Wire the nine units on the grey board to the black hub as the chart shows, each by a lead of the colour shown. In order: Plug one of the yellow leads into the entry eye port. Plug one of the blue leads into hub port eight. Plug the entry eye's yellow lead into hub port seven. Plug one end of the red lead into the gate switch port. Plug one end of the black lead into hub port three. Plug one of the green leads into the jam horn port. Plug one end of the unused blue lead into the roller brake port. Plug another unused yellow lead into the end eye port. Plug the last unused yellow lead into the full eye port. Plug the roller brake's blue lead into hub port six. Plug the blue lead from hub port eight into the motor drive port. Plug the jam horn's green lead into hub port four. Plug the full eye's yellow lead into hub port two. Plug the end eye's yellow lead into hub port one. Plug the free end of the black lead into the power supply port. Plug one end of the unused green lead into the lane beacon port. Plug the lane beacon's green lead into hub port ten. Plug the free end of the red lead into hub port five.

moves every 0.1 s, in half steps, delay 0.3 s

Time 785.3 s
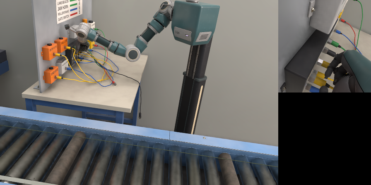C525 R411622644468594504510499600010t516531606i517566608m507544565r490543557l478541552e502611626

Rm499500504r500500503
R506496499t500497501i500502500r500500502l500501503
R521484496l500500502
R538476486502498501500
R553480477510488500500t500499500r500499501
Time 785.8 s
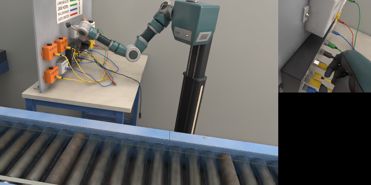C525 R412621644468595504510499599010t517530606i517565608m506543573r490542564l479539558e502611625

R561494469517478501500
R561508469523472500500
R557516468524470501500
R554522468527470501500
R553526467527470501500e563532536
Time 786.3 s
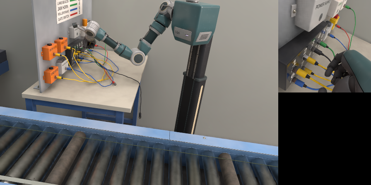C525 R425618638466594510497488599013t517527607i518566608m506543574r490540566l478539559e513618626

R554526466526470502500e561526539
R554526466524470501500e560522540
R555522464524472501500
R556518462526472502500
R558514461526470502500
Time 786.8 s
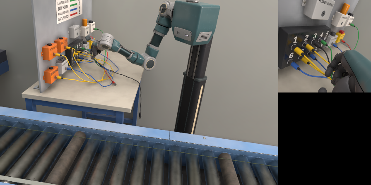C525 R438625630461589522471465589013t517527607i518566608m506543574r490540566l478539559e530626636

R560512460527470501500
R562508459527472501500
R561504456526472502500e535502537
R564502453526472502500e531500536
R565500454529472502500
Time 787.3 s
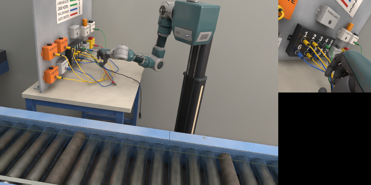C525 R452628620453582532451445568013t517527607i518566608m506543574r490540566l478539559e543629644

R568498454529472502500
R570496451529472502500
R572492449526472502500
R573490447526472502500
R575488444529472502500e517500511
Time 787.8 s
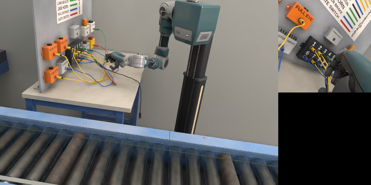C525 R469628608442572539439431538013t517527607i518566608m506543574r490540566l478539559e551629652

R579488442529472502500e516500505
R582488442530474500500e521500499
R586490440530474500500e526498495
R592494439529474502500e529498492
R596502443530474500500
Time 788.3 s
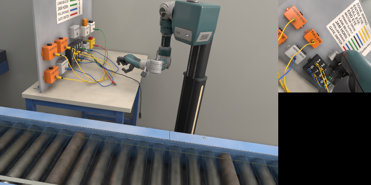C525 R488624594432561540435424503013t517527607i518566608m506543574r490540566l478539559e557629653

R600516448528474499500
R598532457528474499500
R591556476530476497500
R578576497530476497500
R557594518530476497500
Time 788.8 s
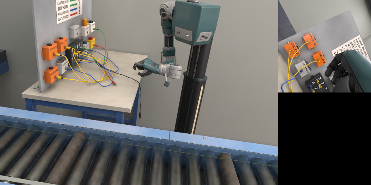C525 R512627579422550538438428468013t517527607i518566608m506543574r490540566l478539559e566628652

R540602533530476497500
R527604541531476496500
R523604543530474493500
R518602539530474493500
R517600541530476493500e475492536
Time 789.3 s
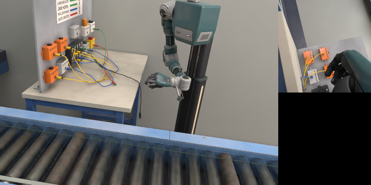C525 R526650584415542533447442438013t517527607i518566608m506543574r490540566l478539559e568625664

R514598538530476493500
R512596537530476493500
R511594536530474493500
R511590536529474492500
R509588537529474492500
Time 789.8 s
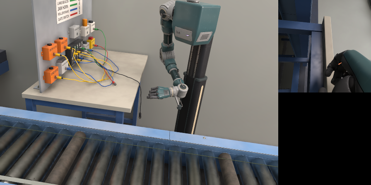C525 R530676594411538525461466414013t517527607i518566608m506543574r490540566l478539559e562623673

R509588534529476492500
R506588535529474492500
R506584532527476491500
R504570528518484493500
R504550518
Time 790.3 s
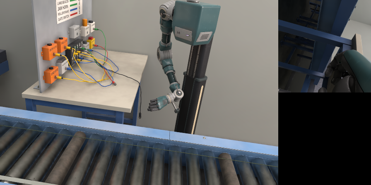C525 R532699604409539514482492402013t517527607i518566608m506543574r490540566l478539559e558623675

R504526508
hold
hold
hold
hold
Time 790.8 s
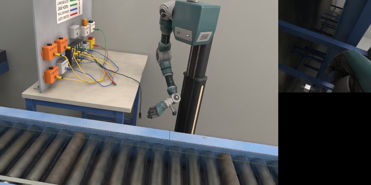C525 R533710608409540510488500401013t517527607i518566608m506543574r490540566l478539559e557624673

hold
R498502499
R497502498
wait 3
R485508503502500494500
R464514508504498491500
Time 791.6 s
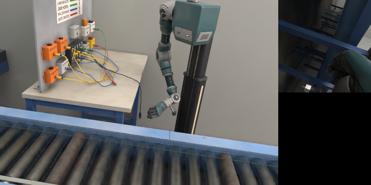C525 R532710608409540511488500401013t517527607i518566608m506543574r490540566l478539559e557624673

R449516511504498491500
R447514510503498492500
R458510506502500494500
R473504502
R487502500
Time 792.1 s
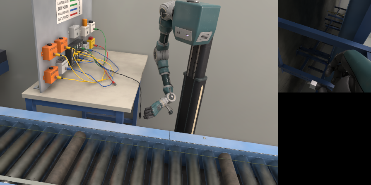C525 R524713610412546511490503401013t517527607i518566608m506543574r490540566l478539559e551623675

R492500501
R494500501
hold
hold
R501500498
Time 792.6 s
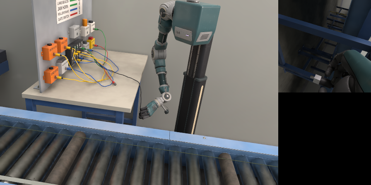C525 R519714611412547511489504401013t517527607i518566608m506543574r490540566l478539559e548623676

Rt500503500i500497500
R500500497t500505500i500495500
R498500496i500495500
Ri501494500
Rt500502500i501494500
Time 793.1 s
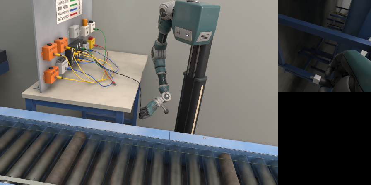C525 R519714611412547511489504401009t517529607i518564608m506543574r490540566l478539559e548623676

Ri501494500m500501501
Rt500499499i500498498
Rt501504497i501495496m500501498r500500498l501501498
Rt502510495i502491494m500500497r500500497
Rt502511495m500500497l501501497
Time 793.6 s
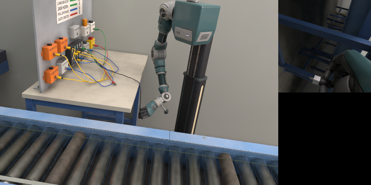C525 R519714610412547511489504401005t517531607i518558609m506543574r490540566l478539559e548623676

Rt501511495i502489495m500500497r500500497
Rt501511495m500500497r500500497l500500498
Rm500500497l500500498
Rm500500497r500500497l500500498
Rt501510495
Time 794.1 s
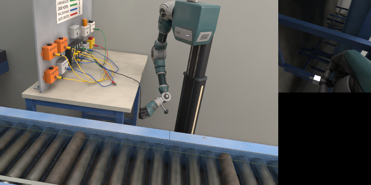C525 R519714610412547511489504401002t518533606i521557608m506544570r490540562l479540556e548623676

Rt500504498i499496498m501500500r500500499
Rt500499500i500501500m500500502r500500502l500500501
Rr500500502
Rt501498500i501501500
Rt500497500i500502500
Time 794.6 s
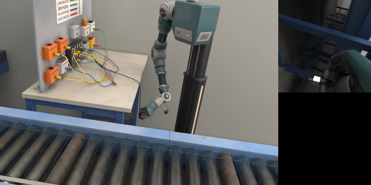C525 R519714610412547511489504401003t517533607i521558608m506544568r490540560l478540554e548623676

Rt500496500i500503500
hold
Rt500500499i499503500m500500502r500500501l500500501
R501500498t500502500i498502500m500500503r500500502l501499502
R504500498m500500504l501499503
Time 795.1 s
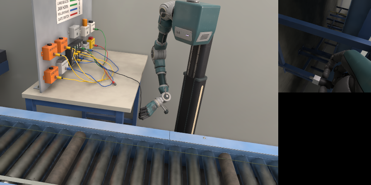C525 R519714610412547511489504401010t517528607i521562609m506544569r490540561l478540555e548623676

Rt500501500i498500499m500500503r500500502
Ri498500499m500500502r500500502l500500502
Rr500500502
Rm500500501r500500502l500500501
hold
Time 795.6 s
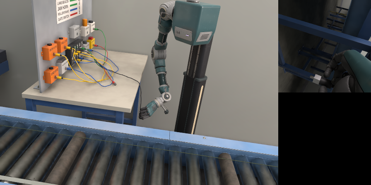C525 R519714610412547511489504401008t518530606i518563608m506544573r490540564l479539558e548623676

Rt500504500i500496500
Rt500505500i501495500
hold
Rt500501500i500499500
Rt500501498i500497498m500500499r500500499
Rt501506496i501492496m500500497r500500497l501501498
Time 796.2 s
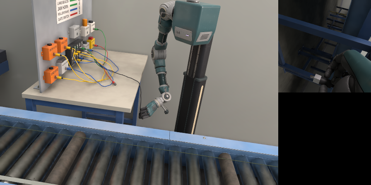C525 R519714610412547511489504401004t518534607i518561608m506544574r490540566l479539559e548623676

Rt501510494i502489494
Rm500500497r500500497l501501497
Rt501511495i502490495m500500497r500500497
Rm500500497l500500498
Rm500500497r500500497l500500498
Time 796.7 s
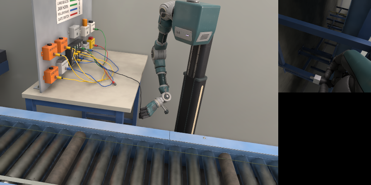C525 R519714610412547511489504401002t518534605i518559607m506544571r490540563l479540557e548623676

Rm500500497l500500498
Rm500500497r500501497l500501498
hold
Rm500500497r500501498l500501498
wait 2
R508484493t502513493i503486492m500501500r499501499
